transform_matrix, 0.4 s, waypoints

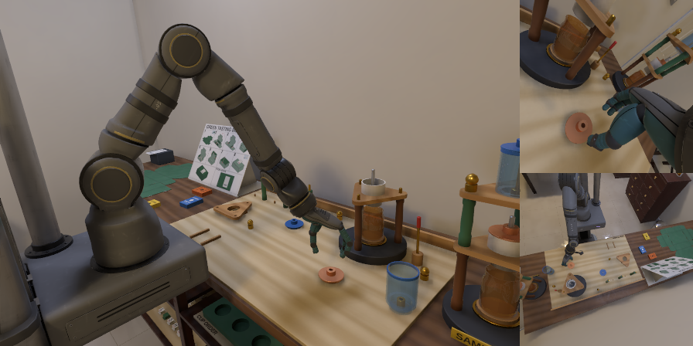R 432 -203 88, 1 0 -100, 54 -84 1, 48, tips 13 9 104, 18 69 105, 3 70 105. Base. Camera -94 -618 492, 60 74 -30, 76 -65 -8
matrix: 0.842 0.539 0.005 0.432 0.539 -0.842 -0.004 -0.203 0.002 0.006 -1.000 0.088; gripper: 0.048; thumb: 0.013 0.009 0.104; index: 0.018 0.069 0.105; middle: 0.003 0.070 0.105
base: 0.000 0.000 0.000

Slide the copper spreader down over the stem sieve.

matrix: 0.852 0.523 0.004 0.426 0.523 -0.852 0.000 -0.208 0.004 0.002 -1.000 0.077; gripper: 0.049; thumb: 0.013 0.008 0.104; index: 0.018 0.070 0.105
